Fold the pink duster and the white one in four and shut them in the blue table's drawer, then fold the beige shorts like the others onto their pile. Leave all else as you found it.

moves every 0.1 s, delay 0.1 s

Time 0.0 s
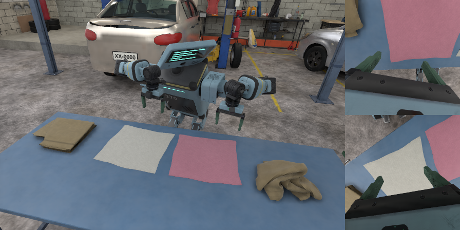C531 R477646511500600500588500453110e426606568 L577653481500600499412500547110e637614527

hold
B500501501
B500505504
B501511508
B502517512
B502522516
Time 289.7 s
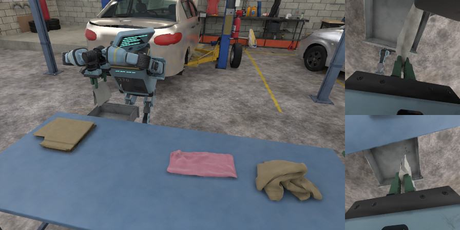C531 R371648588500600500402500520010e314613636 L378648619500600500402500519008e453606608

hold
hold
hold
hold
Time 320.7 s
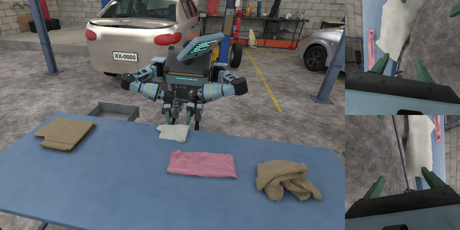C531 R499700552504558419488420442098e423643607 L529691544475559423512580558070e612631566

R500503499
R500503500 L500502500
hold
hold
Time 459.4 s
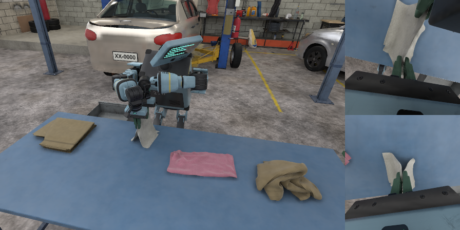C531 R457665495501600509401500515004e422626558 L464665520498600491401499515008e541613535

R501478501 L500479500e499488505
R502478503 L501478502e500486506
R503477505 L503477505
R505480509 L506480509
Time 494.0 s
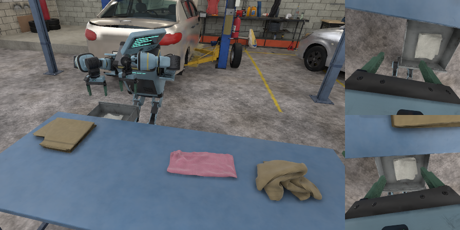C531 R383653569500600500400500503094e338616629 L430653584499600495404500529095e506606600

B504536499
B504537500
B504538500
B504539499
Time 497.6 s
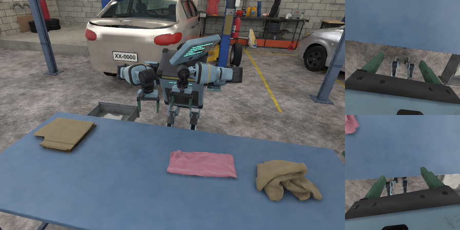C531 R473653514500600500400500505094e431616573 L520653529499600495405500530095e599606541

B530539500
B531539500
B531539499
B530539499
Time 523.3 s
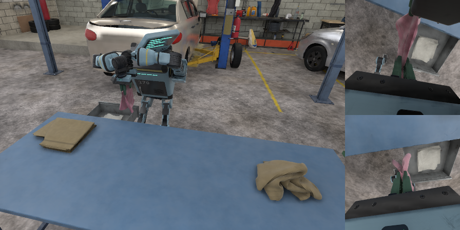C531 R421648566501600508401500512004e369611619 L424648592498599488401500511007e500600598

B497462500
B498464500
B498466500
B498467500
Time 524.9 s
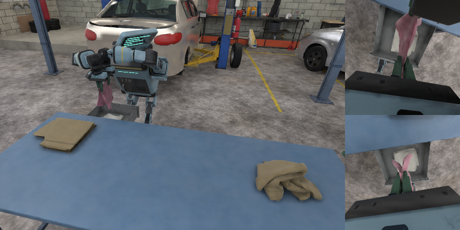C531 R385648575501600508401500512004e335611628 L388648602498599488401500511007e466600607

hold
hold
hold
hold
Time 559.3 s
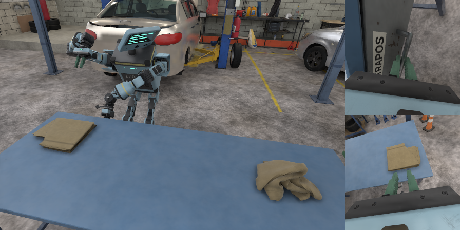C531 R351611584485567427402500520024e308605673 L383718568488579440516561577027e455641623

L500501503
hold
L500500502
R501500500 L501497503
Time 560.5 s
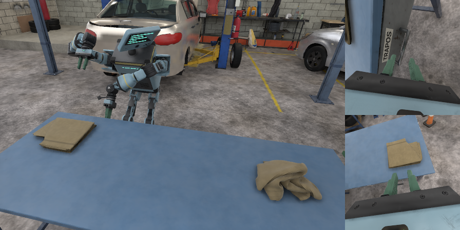C531 R357613583486573433402500520031e314604669 L387701582488580441509560580036e464623623

R512505498504500499500 L523465519507489505500e527475500
R511504498504500499500 L525465517507489505500e530476501
R511505497505500499503 L526467515507489505500e530479502
R512505497504500499500 L525469512507489505500e529481503
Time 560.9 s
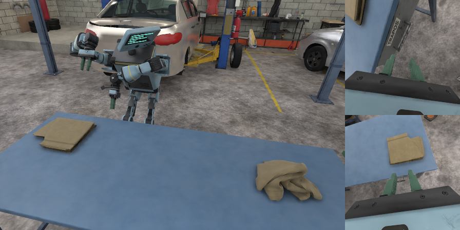C531 R362615583487576437402500520031e317604667 L395687589490584447493553585039e473615624

R512505498504500498500 L524470510507488505503e527483504
R511504499504500498500 L522471509506487505500e523485505
R511504498504500499504 L522472509505486505503
R512504498504500499500 L523473508505486505500e524496502
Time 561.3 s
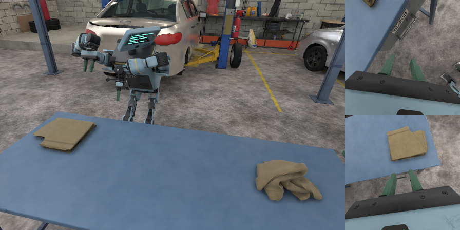C531 R367617582488581443402500520038e323603663 L407673595492588453472543586043e487606627

R513505498505500499500 L523473507505486504500e524499501
R512504497505500499500 L524474506505486504500e523499502
R512505498504500499504 L523474507504486505500e523501502
R512505498504500499500 L524474506504486505503e522501503
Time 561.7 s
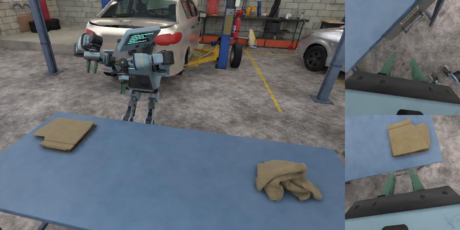C531 R372619581489585449402500520042e329603660 L417661599494590457451535580043e498606628

R512504498504500499500 L524475505505486504500e521501503
R512504498504500499500 L524476504505486504500e520500504
R511504498504500499503 L524477504505486504500
R511505498504500499500 L524478503505486504500e518502504
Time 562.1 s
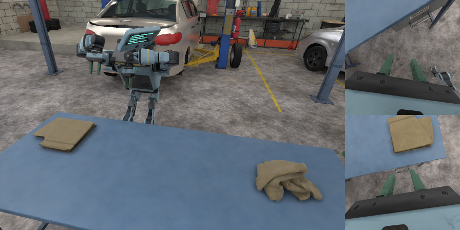C531 R378621581490588454402500520045e335603658 L427650602495592462433525570046e507606630

R512504498504500499500 L525478502505486505500e519506503
R512504498505500499500 L525480501505486505503
R512504498505500499504 L525480500504486504500
R511504498504500499500 L524481499504487504500
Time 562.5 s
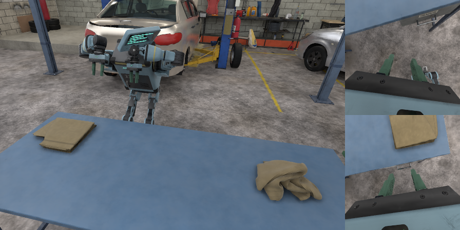C531 R383623580491591460402499520049e342603655 L438641603495595468418515555049e515607633

R511505498503500499500 L523483498504488504500
R510504498503500499500 L520486497504489504500
R507503499503500499500 L516490497503491503500
R505502499 L511493498502493502500
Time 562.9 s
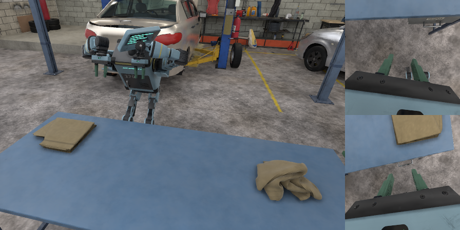C531 R387625580492593465402500520049e346604654 L446635603495596472410508542049e520607636

L506496499501496501500
R501500500501500500500 L503498499
hold
hold
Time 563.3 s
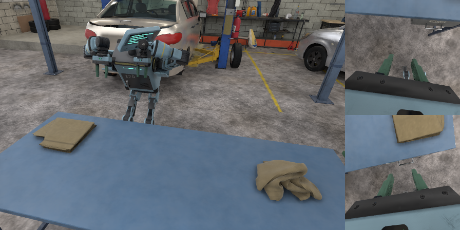C531 R388625580493594467402500520049e348604653 L450633603494596473407505536049e522607637

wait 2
B501501500
B502502500
B502504500
B503506500
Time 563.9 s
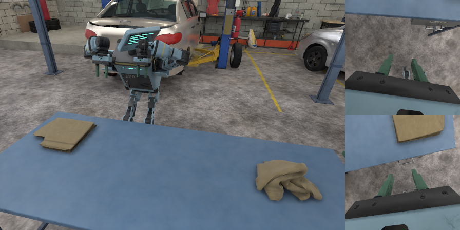C531 R389625579493594467402500520049e349604653 L450633602494596473407505536049e523607636

B504508500
B505510500
B506511500
B507513500
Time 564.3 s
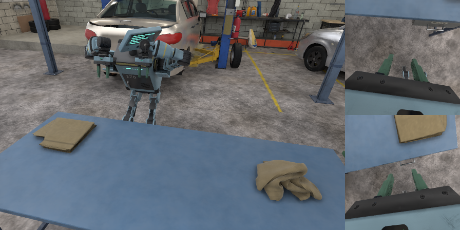C531 R392625577493594467402500520049e351604651 L453633600495596473407505536049e526607634

L500500500 B507515500
B508516500
B509518500
B510519500
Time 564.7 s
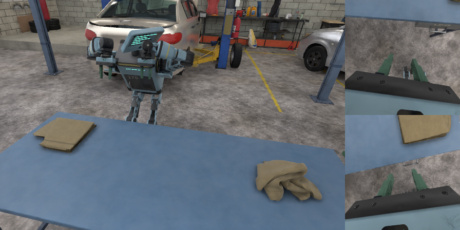C531 R397625573493594467402500520049e357604647 L458633596494596473407505536049e531607630

B511521500
B512523500
B512524500
B513525500
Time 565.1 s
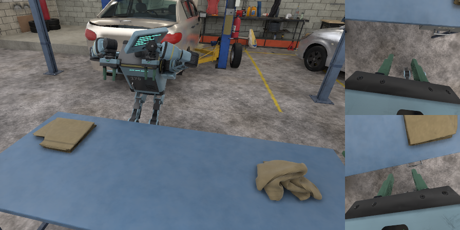C531 R405625566493594467402500520049e365604640 L466632589495596473407505536049e539607624

B514526500
B514528499
B515530499
B516531500
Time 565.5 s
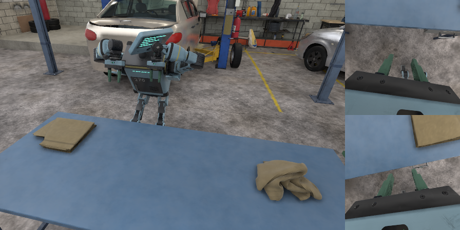C531 R416625557493594467402500520049e377604630 L477633580494596473407505536049e552607613

B516532500
B517532500
B517533500
B518535500
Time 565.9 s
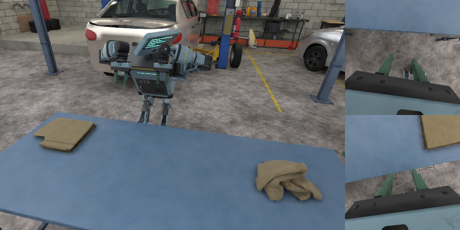C531 R427625549493594467402500520049e387604623 L488633572494596473407505536049e561607606

B518536500
R501500499 B519537500
B519537500
B520538500
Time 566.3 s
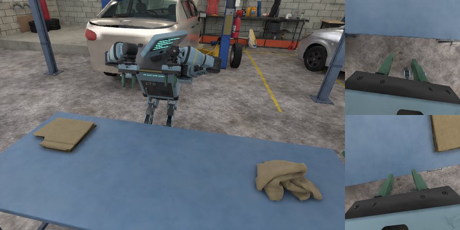C531 R442625537493594467402500520049e404604609 L503632560494596473407505536049e578607592

B520539500
B520540499
B520540499
B521540500
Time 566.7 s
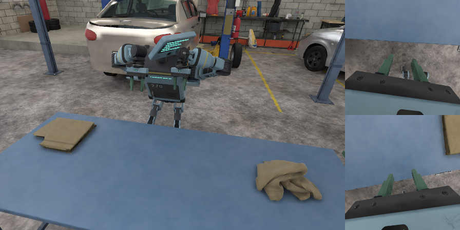C531 R455625526493594467402500520049e415604600 L516633549494596473407505537049e589607583

B521540500
B521541500
B521541500
B521541500
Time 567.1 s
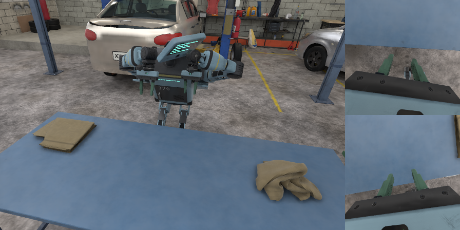C531 R470625514493594467402500520049e430604588 L531633537494596473407505537049e604607571

B521541500
B521541500
B521541500
B521541500
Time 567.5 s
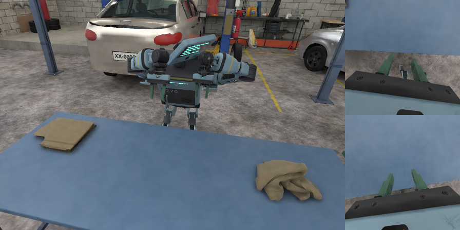C531 R486625501493594467402500520049e446604575 L547633524494596473407505537049e620607558

B521541499
B521540499
B521540500
B520539500
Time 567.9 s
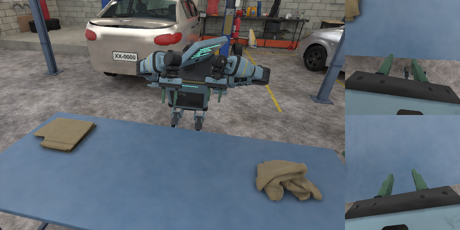C531 R503625487493594467402500520049e465604559 L564633510494596473407505537049e639607542

B520539500
B520539500
B519538500
B518536500
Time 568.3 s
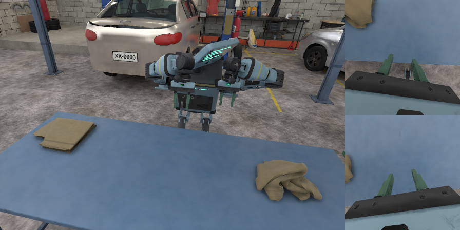C531 R518625475493594467402500520049e480604548 L579633498494596473407505537049e654607530

B518536500
B518535500
B518534500
B518533500
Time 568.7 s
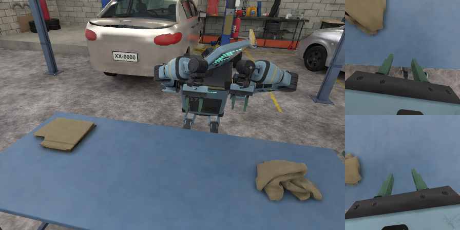C531 R530625466493594467402500520049e490604540 L591632488494596473407505537049e664607522

B517532499
B516531499
B515530500
B514529500
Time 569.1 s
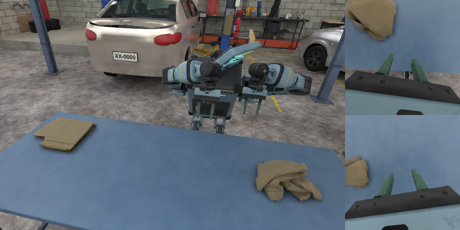C531 R542625455493594467402500521049e502604530 L603633478494596473407505537049e676607512

B514527500
B513526500
B512524500
B512523500
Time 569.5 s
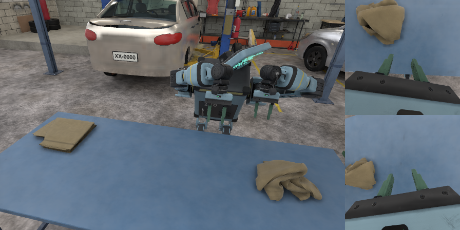C531 R553625446493594467402500521049e515604519 L615633469494596473407505537049e689607502

B511522500
B510520500
B510518500
B509516500
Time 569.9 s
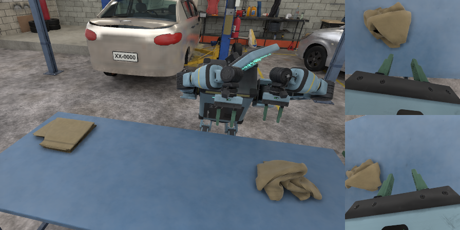C531 R562625440493594467402499520049e523604513 L623633462494596473407505537049e697607495

B508515500
B507514500
B506512500
B505510500
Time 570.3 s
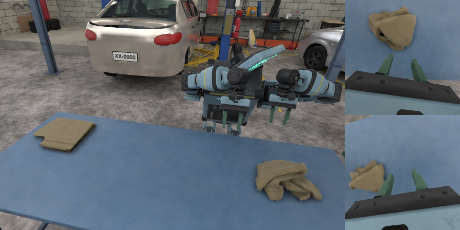C531 R566625435493594467402500521049e527604510 L628633458494596473407505537049e701607492

B504508500
B503507500
B503505500
B502503500
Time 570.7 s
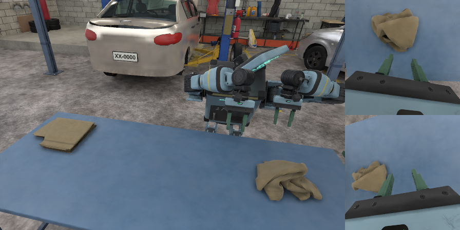C531 R570625433493594467402500521049e531604507 L631633455494596473407505537049e705607489

hold
hold
hold
hold
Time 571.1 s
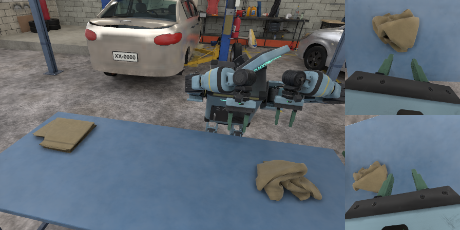C531 R570625432493594467402500521049e531604506 L632633455494596473407505537049e705607489

hold
B500501500
B500505500
B500511500
B499518500
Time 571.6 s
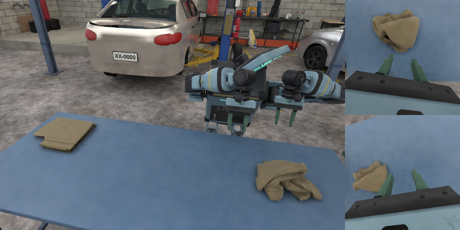C531 R571625432493594467402500521049e531604506 L632632455494596473407505537049e705607489

B499523501
B499528501
B499532501
B499534500
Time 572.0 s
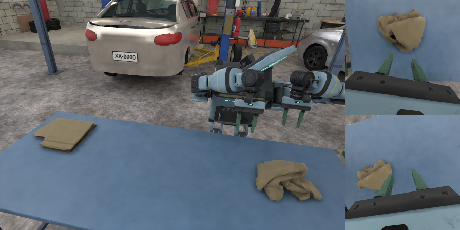C531 R582625430493594467402500520049e544604504 L643632453495596473407505537049e718607487

B499535501
B499534501
B499532501
B499529500
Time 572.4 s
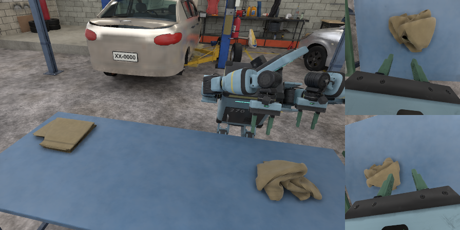C531 R596625428493594467402500520049e556604502 L657633451494596473407505536049e730607485

B499525500
B500520501
B500515501
B500508500
